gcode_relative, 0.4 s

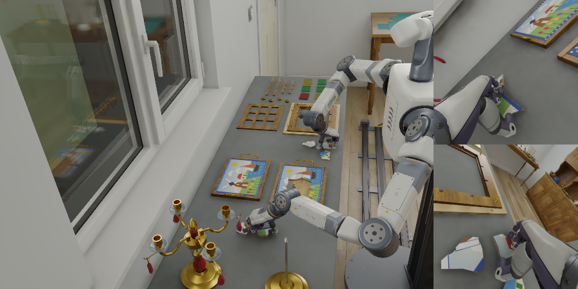R 304 -368 4, 0 1 -100, -78 -63 -1, 31, tips 16 15 107, 16 79 108, 6 44 74, -10 41 66, -21 39 59. L 580 217 5, 0 0 -100, -96 28 0, 30, tips 16 -16 108, 16 -78 108, 6 -43 74, -10 -40 66, -22 -39 60. Base. Camera 473 1370 1126, 17 -83 -53, -98 -15 -9

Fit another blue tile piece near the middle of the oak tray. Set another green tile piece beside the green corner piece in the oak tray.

T1 G91 G1 X0.0 Y0.0 Z0.0 A0.0 B0.0 C0.0 S15.4
T1 M100 (thumb) 0.2 9.8 -0.8
T1 M100 (index) 1.5 -8.9 -2.5
T1 M100 (middle) 0.0 0.0 -3.7
T1 M100 (ring) 0.1 0.0 -3.2
T1 M100 (little) 0.6 0.0 -3.1
T2 G91 G1 X0.0 Y0.0 Z0.0 A0.0 B0.0 C0.0 S14.8
T2 M100 (thumb) 0.1 -8.5 -0.6
T2 M100 (index) 0.5 8.0 -2.4
T2 M100 (middle) 0.0 0.0 -3.1
T2 M100 (ring) 0.0 0.0 -3.1
T2 M100 (little) 0.7 0.1 -2.5
